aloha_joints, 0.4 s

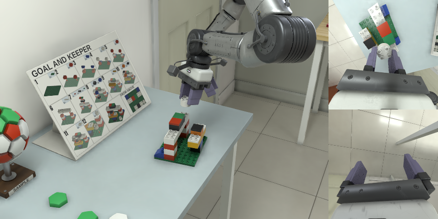R joints -48 1 3 87 25 -66 1, -101 -195 684, -37 36 -85, 37 90 22, 94. L joints -18 64 -59 141 -4 -78 99, 125 279 920, 23 9 -97, 36 -93 0, 31. Torso joints 522. Base. Camera 393 1302 1492, -16 -85 -50, -98 19 -1
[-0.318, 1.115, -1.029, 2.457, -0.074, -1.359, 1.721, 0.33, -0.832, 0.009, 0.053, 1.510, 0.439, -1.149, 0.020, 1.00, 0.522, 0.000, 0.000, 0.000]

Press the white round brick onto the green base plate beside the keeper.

[-0.430, 1.028, -1.105, 2.425, -0.260, -1.406, 1.856, 0.00, -0.831, 0.009, 0.053, 1.512, 0.439, -1.149, 0.021, 1.00, 0.522, 0.000, 0.000, 0.000]
